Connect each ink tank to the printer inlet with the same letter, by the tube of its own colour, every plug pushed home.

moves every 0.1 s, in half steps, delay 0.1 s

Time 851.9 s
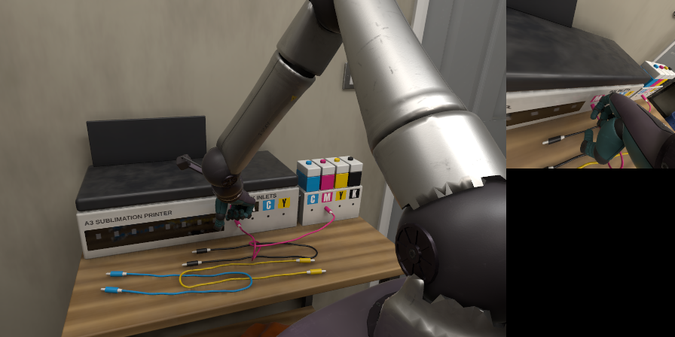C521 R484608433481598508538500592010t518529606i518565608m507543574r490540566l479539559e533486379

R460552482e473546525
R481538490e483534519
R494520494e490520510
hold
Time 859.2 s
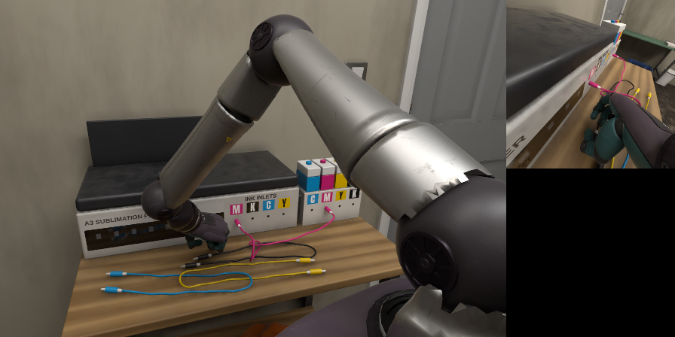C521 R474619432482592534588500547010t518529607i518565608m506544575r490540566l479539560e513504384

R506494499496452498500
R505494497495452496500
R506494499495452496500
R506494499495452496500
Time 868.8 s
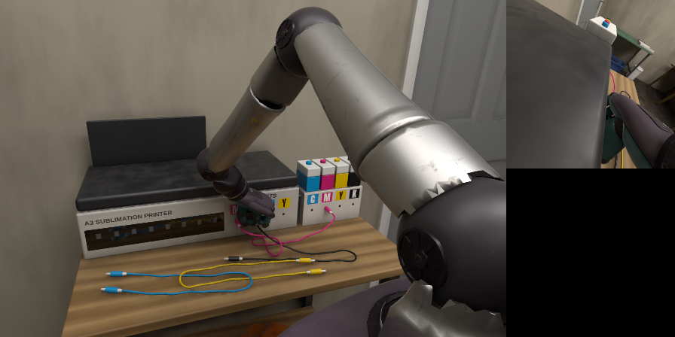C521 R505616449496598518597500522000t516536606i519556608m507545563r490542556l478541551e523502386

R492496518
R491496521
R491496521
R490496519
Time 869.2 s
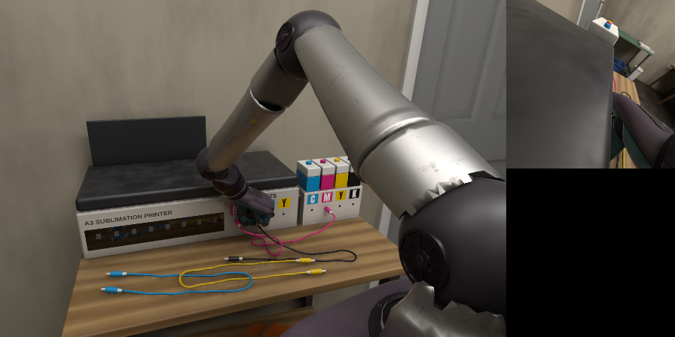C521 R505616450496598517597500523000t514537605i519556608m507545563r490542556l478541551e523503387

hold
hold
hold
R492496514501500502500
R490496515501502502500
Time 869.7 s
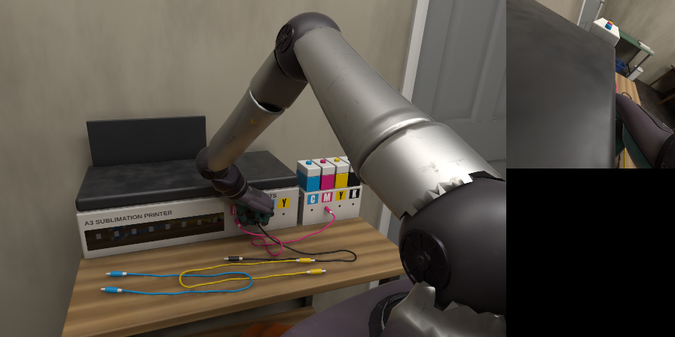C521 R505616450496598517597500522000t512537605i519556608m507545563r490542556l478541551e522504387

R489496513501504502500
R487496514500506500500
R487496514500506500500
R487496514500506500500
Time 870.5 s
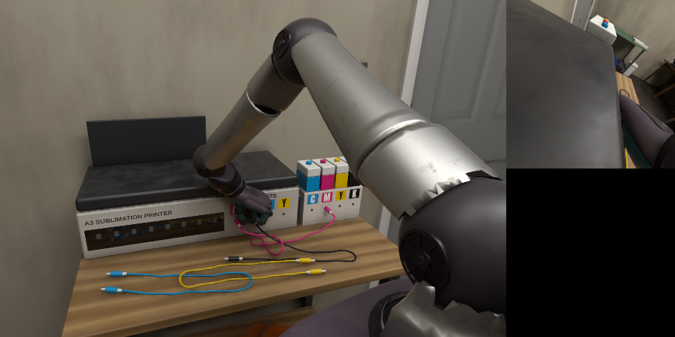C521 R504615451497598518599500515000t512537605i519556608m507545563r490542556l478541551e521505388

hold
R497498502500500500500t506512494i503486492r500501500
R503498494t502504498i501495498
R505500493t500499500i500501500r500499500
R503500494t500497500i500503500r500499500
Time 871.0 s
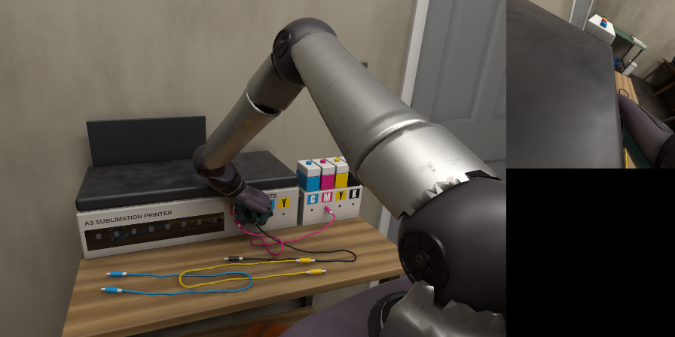C521 R504615451497598518599500514000t512536605i518557608m507545563r490543556l478541551e522505388

Rt499495500i499504499
R502498495t502493501i499506499m500499505r500500503l500500503
R502484492t504493502m500499506r500499504l500499503
R501468486t506491502i500504500m500500506r500499507l501498506
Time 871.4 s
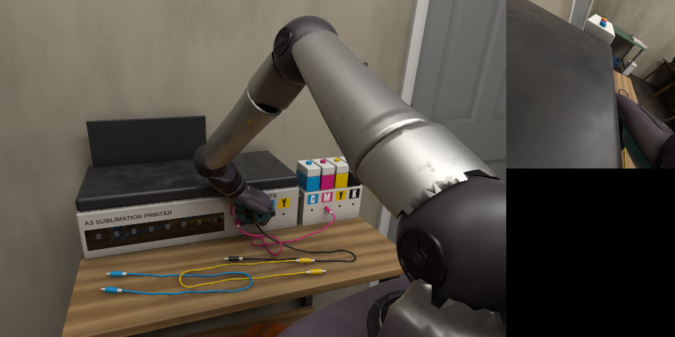C521 R505615450498598518599500514005t513533605i518562607m507544566r490541558l478541552e522505387

R504446475500494500500t506491502i500502500m500500506l500499503
R509434463500488500500t503496501m500500505r500500504l500500503
R507446464500474500500t500502500r500500502l500500502
R502470467500464500500t498504499m500500502r500500502
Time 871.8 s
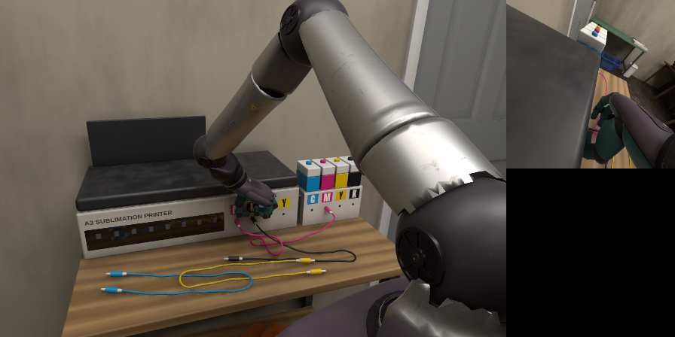C521 R505607446497598518598500518015t519525607i518565607m507544573r490540564l478540557e524497384

R494492473500456500500
R493498476500452500500t499502500l501500501
R493500476501452502500
R494500478501452502500
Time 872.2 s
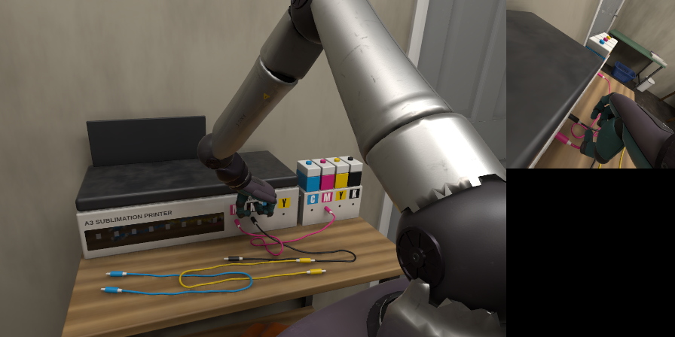C521 R504605442492598516591500543011t517528606i518565607m507544574r490540566l479540559e527489380

R494500478501452502500
R494500478503452501500
R493500476501452502500l500499501
R493500476501452502500
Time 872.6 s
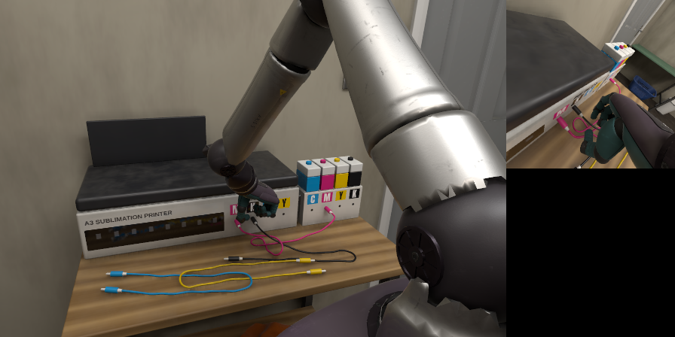C521 R502605438488598514575500566011t517529607i518565607m507544574r490540566l479540559e529484376

R492500477500452500500
R492500477500452500500
R492500477501452502500
R494500478501452502500
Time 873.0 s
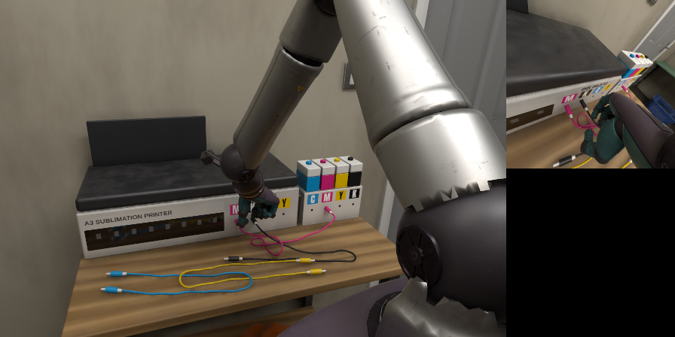C521 R501605434484598510554500584011t517529606i518565607m507544574r490540566l479539560e531481374

R494500478501452502500
R493502476501452502500
R492502477501452502500
R492508474499454503500
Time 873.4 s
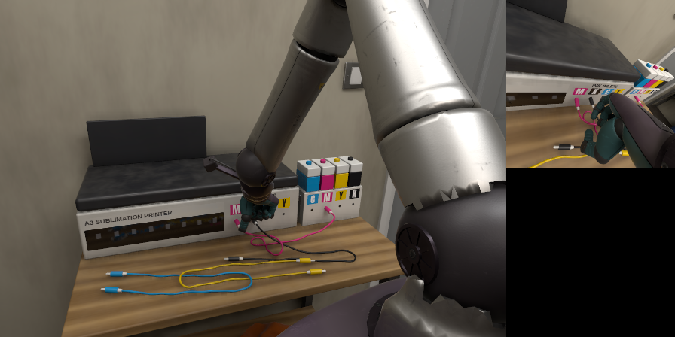C521 R499606431481598506528500596011t517529606i518565607m507544574r490540566l479539560e535478372

R493528472499460503500
R491548468499468503500
R492556470501478502500
R496550477
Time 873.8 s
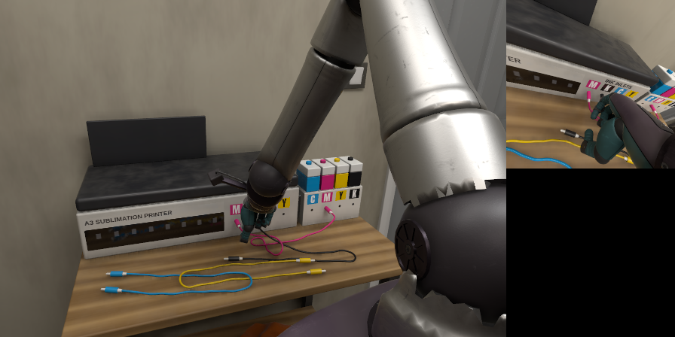C521 R498611426480598501505500600011t517529606i518565607m507544574r490540566l479539560e541481375

R498530485
R501514493500500500500
hold
hold
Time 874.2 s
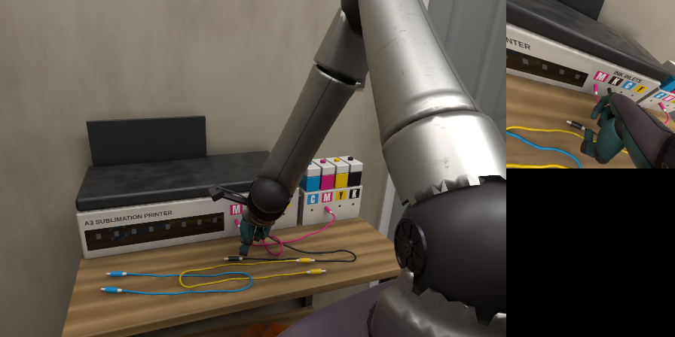C521 R497616424479598500502500600011t517529606i518565607m507544574r490540566l479539560e544486381

hold
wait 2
R492514502
R482528505500498500500
R477540508500496500500e494544531
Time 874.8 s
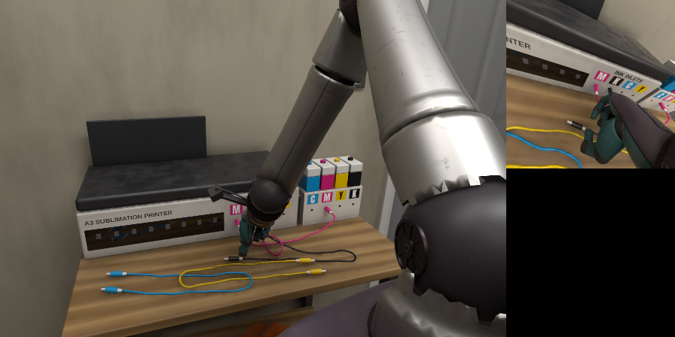C521 R496617424479598500502500600011t517529606i518565607m507544574r490540566l479539560e543487381

R481542506e497546531
R489538504501498502500e502542529
R496532500t500505500i500495500
R500522500
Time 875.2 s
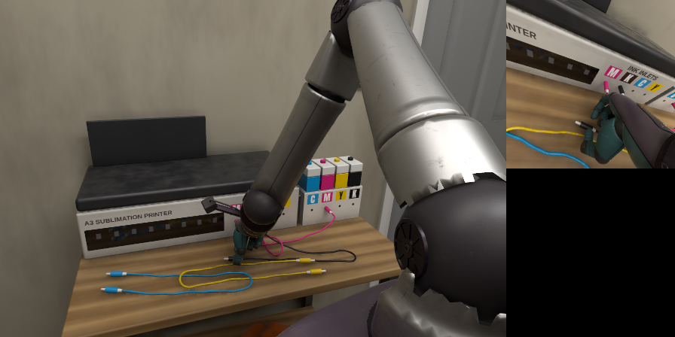C521 R493624425479598500500500600010t517529606i518565607m507544574r490540566l479539560e542494386

R502512499i500495500
R502504499i500495500
R502504499i500495500
Rt500502500i500495500
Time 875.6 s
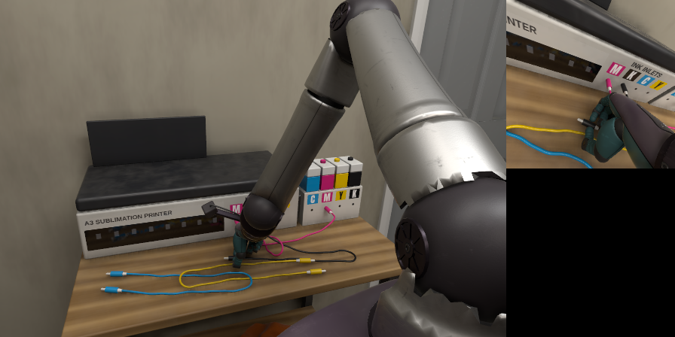C521 R493626425479598500500500600003t517533606i518559608m507544574r490540566l479539560e543497387

Ri500499500
Rt501506497i501494496m500500499r500500499l500501499
Rt502513493i503488492m500500497r500500497l501500497
Rt502518490i504484489l501500497
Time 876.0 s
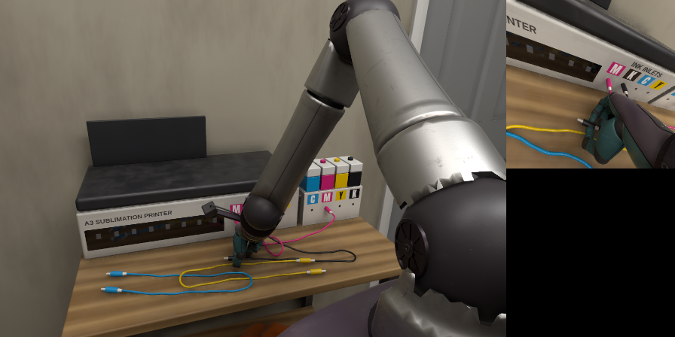C521 R493626425479598500500500600001t518534606i519556607m507544574r490540565l478539559e542497387

Rm500500497r500500497l501501497
Rm500500497r500500497l501501497
Ri503484490m500500497
Rm500500497r500500497l500500498
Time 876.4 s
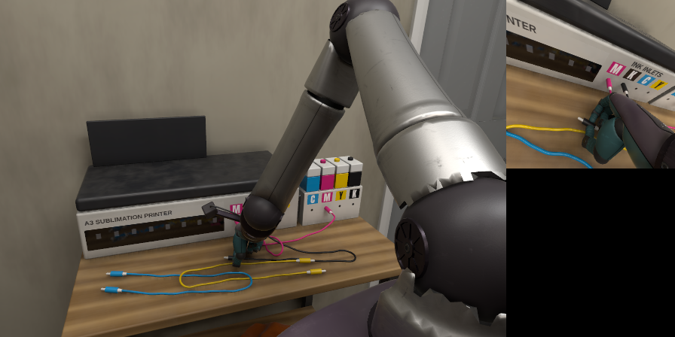C521 R493626425479598500500500600000t518535605i519556607m507544569r490540561l479540555e543497388

hold
Ri503483490m500500497r500501497l500500498
R502488499
R502468499t501517490i503483489m500500497r500501498l500501498
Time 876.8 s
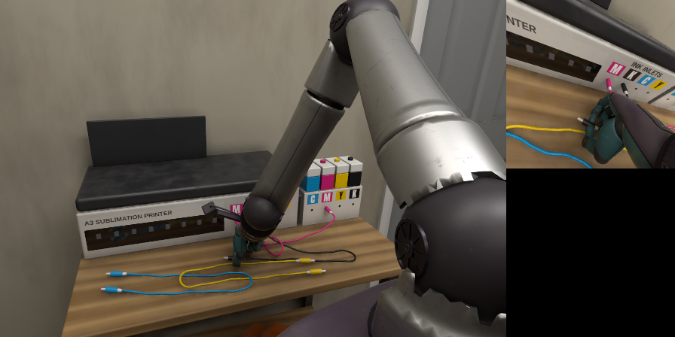C521 R493626425479598500500500600000t518535606i519555608m507544566r490541558l479540553e543497388

R511436503500502500500
R526408508500508500500
R553400520500516500500t502518490m500501499r499501499l500501499
R580414531500524500500
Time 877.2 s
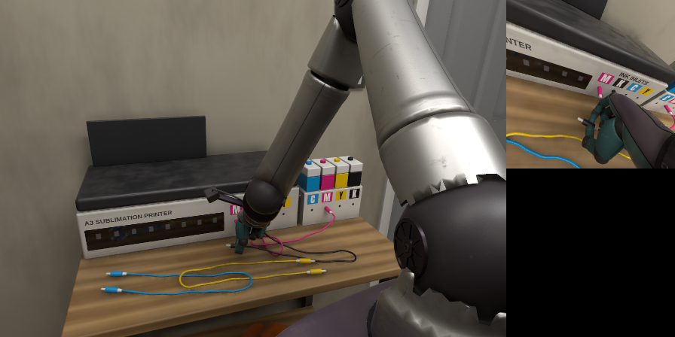C521 R495616426479598501503500600000t518535606i519555608m507544564r490541557l478541551e543489382

R603434543500530500500e524444449
R614452548500536500500e525462463
R620466549500540500500e519474473
R623476550499542498500e511482482
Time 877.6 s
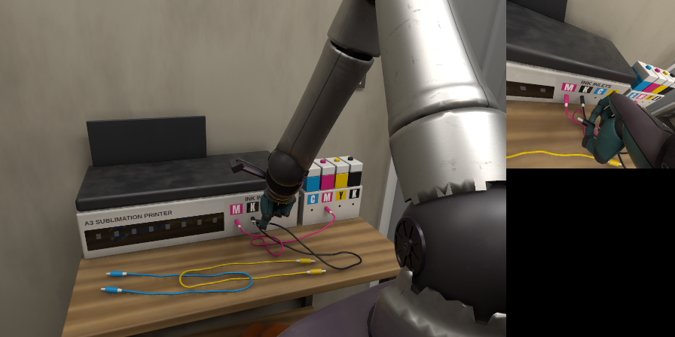C521 R512605433479598505521500598000t518535606i519555608m507545563r490542556l478542551e546478373

R622484548499544498500
R620490545499546498500
R616496542499548498500
R612502540499548498500
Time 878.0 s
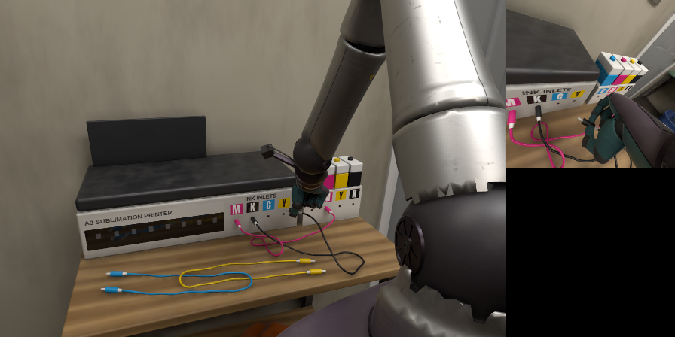C521 R532602442481598509545500589000t518535606i519555608m507545563r490542556l478542551e548476371

R610506539499548498500
R607508538501548497500e506522522
R604508537501548497500
R605510535499548498500
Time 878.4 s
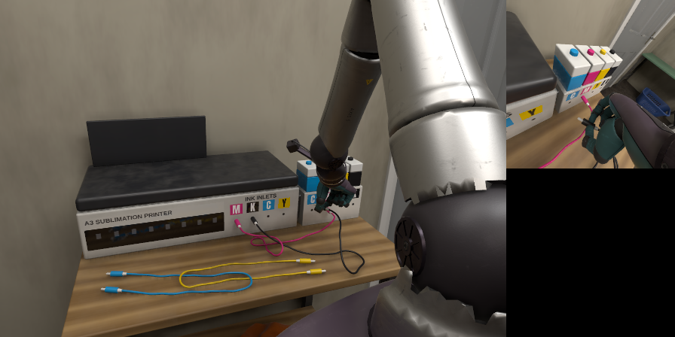C521 R551603449485598513568500573000t518535606i519555608m507545563r490542556l478542551e546478373

R605510535499548498500
R603512536499548498500
R601512537499546498500
R594516536499544498500
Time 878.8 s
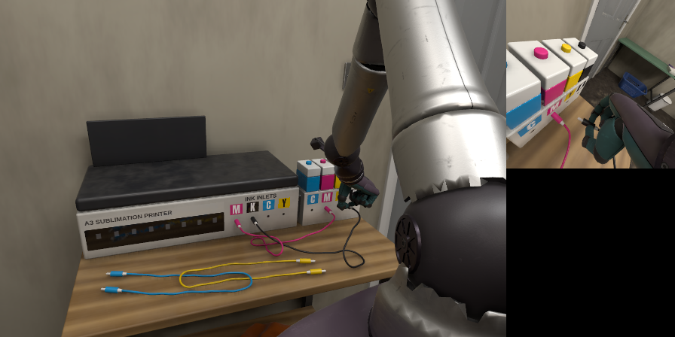C521 R569605455490598516586500551000t518535606i519555608m507545563r490542556l478542551e551483378

R577524539500538500500
R551538542500528500500
R526544542500516500500
R506544535
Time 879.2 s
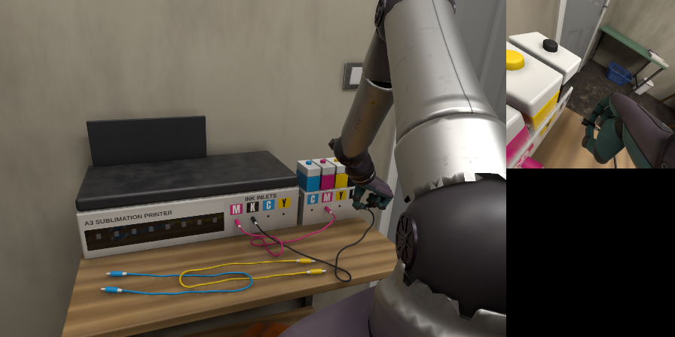C521 R581610462493598517595501532000t518535606i519555608m507545563r490542556l478542551e558491383

R499532523
R497516511
hold
hold
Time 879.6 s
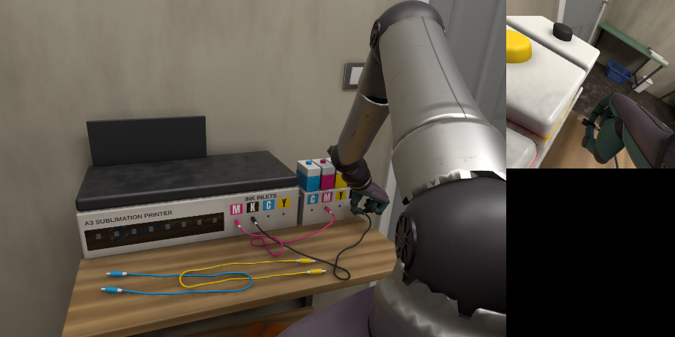C521 R581616467494598517595500531000t518535606i519555608m507545563r490542556l478542551e559499388

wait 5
R499498498
hold
R498498497
hold
hold
R499498498
hold
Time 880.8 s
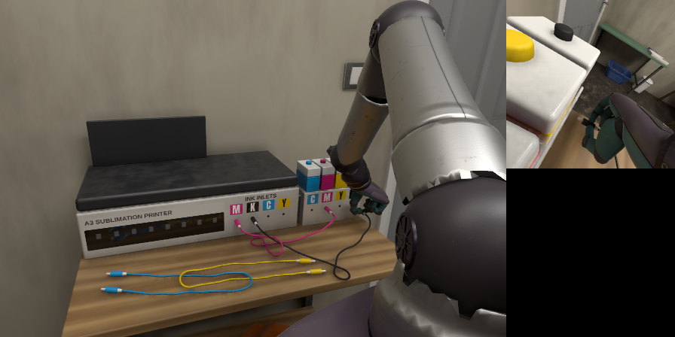C521 R581616467494598517595500531000t518535606i519555608m507545563r490542556l478542551e558499388

hold
R496498509500502500500
R495496519
R492498526502502499500
R493498525
R493498520
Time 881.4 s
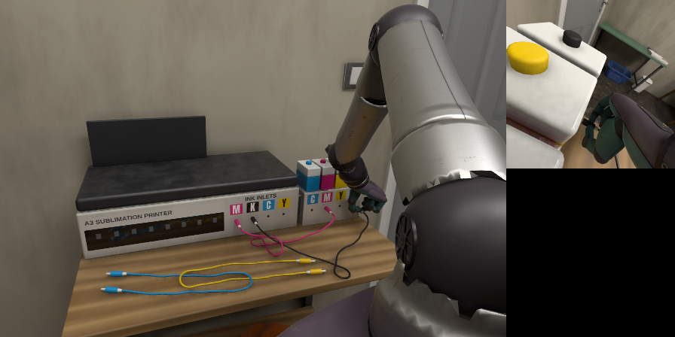C521 R580615469494598517595500530000t518535606i519555608m507545563r490542556l478542551e558501389

R494496517
R495498512
hold
hold
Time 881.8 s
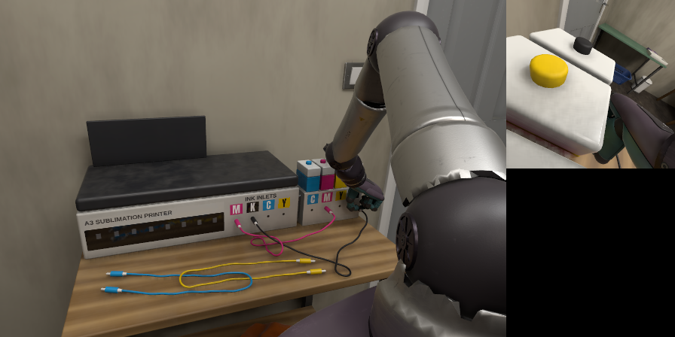C521 R580615472495598518596500529000t517536606i519555609m507545563r490542556l478542551e558502390

hold
hold
R499496494
R503496480
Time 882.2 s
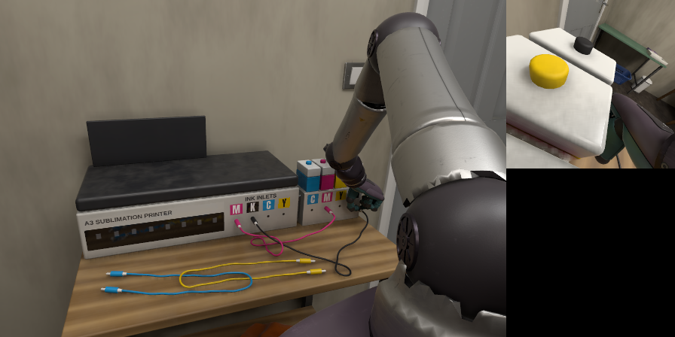C521 R580616472495598518596500529000t516536606i519555608m507545563r490542556l478542551e558503390

R507496471503500501500
R510498465504500502500
R508498473
R505498484
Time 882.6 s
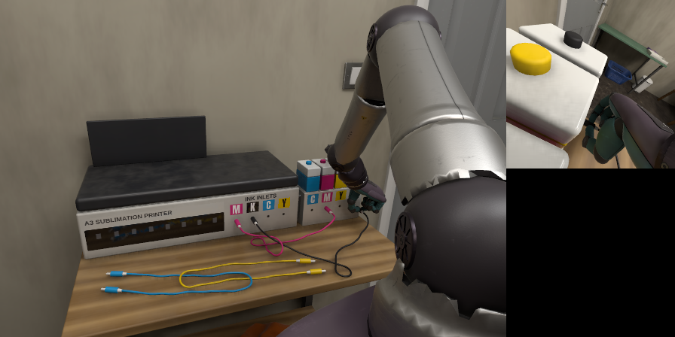C521 R580615469494598519596500530000t518536606i519555608m507545563r490542556l478542551e558500389

hold
hold
hold
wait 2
R496498509502500499500
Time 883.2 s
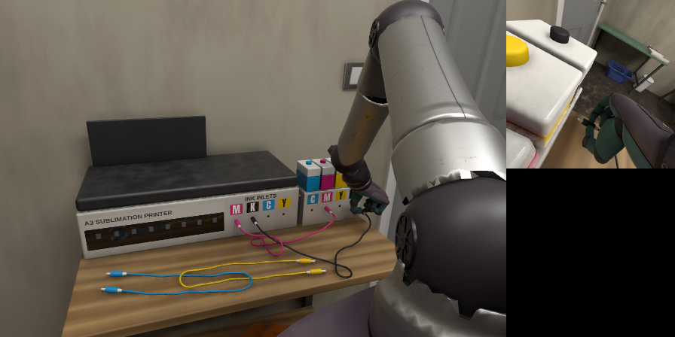C521 R581615467494598520595500530000t518536606i519555608m507545563r490542556l478542551e558499388

R492496518
R491498524
R491498521
R493498520
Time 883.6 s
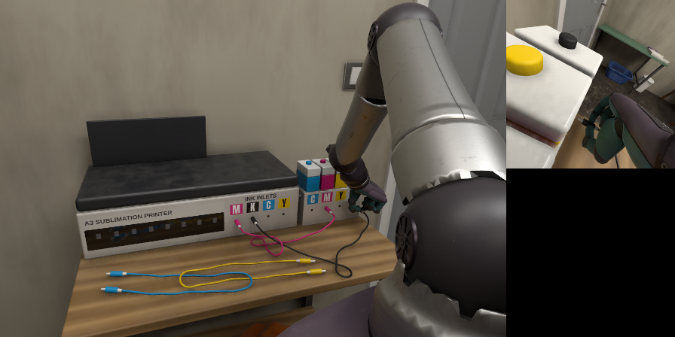C521 R580615470494598520595500530000t518536606i519555608m507545563r490542556l478542551e558500389

R493498516
R497498511
hold
hold
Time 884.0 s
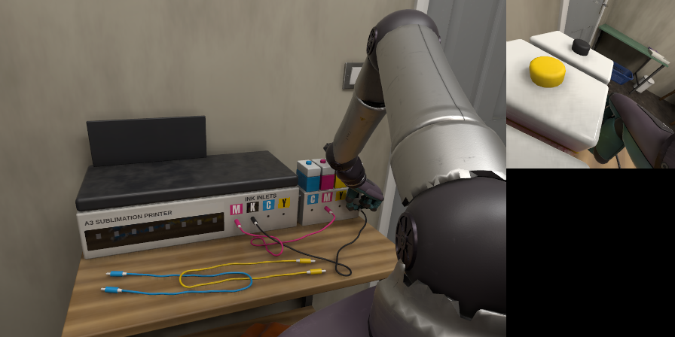C521 R579615472494598520596500530000t518536606i519555608m507545563r490542556l478542551e558502390

hold
hold
R496496505
R494496510
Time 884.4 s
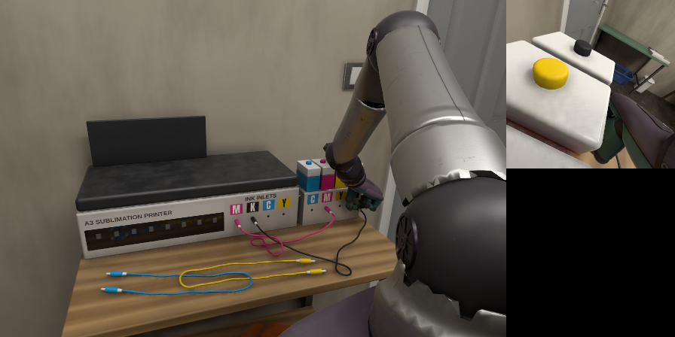C521 R579615473494598520595500530000t518535606i519555609m507545563r490542556l478542551e558502390

R490496515
R489496518
R488496519
R486496520
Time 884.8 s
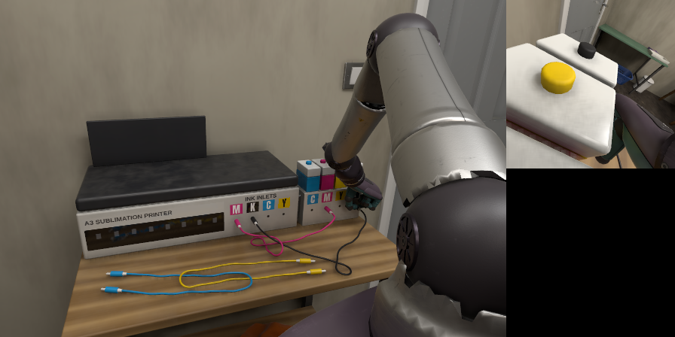C521 R579615474494598520596500529000t516536606i519556609m507545563r490542556l478542551e558503390

hold
R487496517
hold
hold
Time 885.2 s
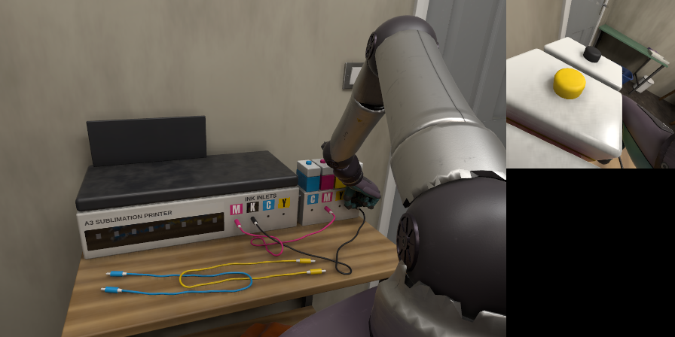C521 R578615475494598520596499529000t515536606i519556609m507545563r490542556l478542551e558504390

R498498501500500500500t504513493i503486491r500501500
R502498492t501505498i501495498e492492498
R504498491t500499500i500501500r500499500
Rt500497500i500503500r500499500
Rt499495500i499505499
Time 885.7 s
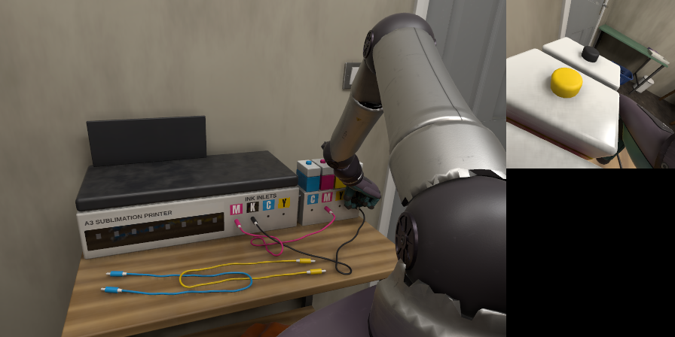C521 R578615474494598520596499529001t515535606i518557609m507545563r490542556l478542551e557503390

R502496495t501493501i499507499m500499505r500500503l500499504
R502482492t501497500m500498507r500499504l500499503
R503466485502502499500t502499500i500504500m500498507r500499507l501498505
R500446468500506500500m499500506l500500503
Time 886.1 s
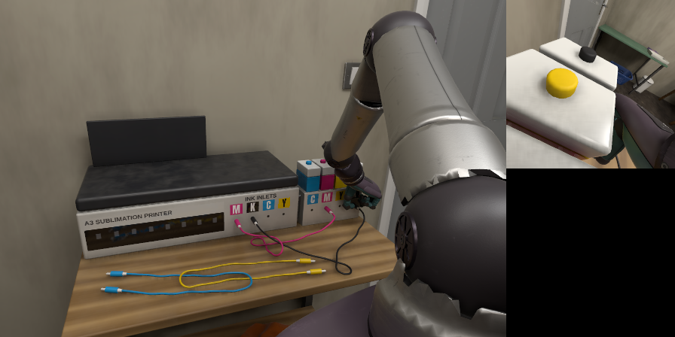C521 R579614474494598520596499529010t516529606i518564608m507543569r490541560l478541554e557502390

R495436450500512500500t501500500r500500504l500501503
R475448431500524500500m500501503l500500502
R456470419500534500500r500500502
R441490412500544500500
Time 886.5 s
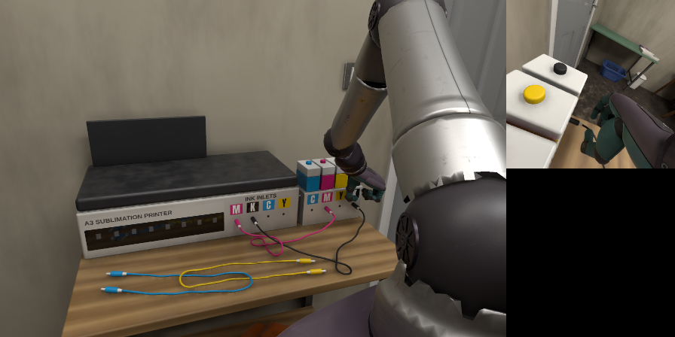C521 R577605465496598521598499520010t517529606i518565608m506544574r490541565l478540558e556493385

R435498410497546499500l501500501
R433502411497548499500l501500501
R433502411498548501500
R433502411500548500500l500499501
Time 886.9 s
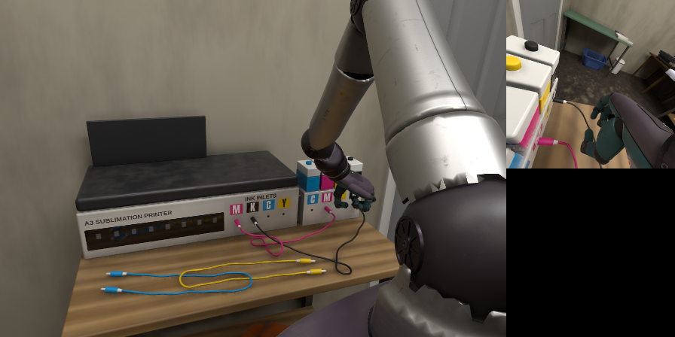C521 R567604451502598521600499494011t517529606i518565608m506544574r490540566l479540559e548488382

R433502411500548500500e457494492
R433502411498548501500e457496492
R433502414498550501500e462498494
R434502413498550501500
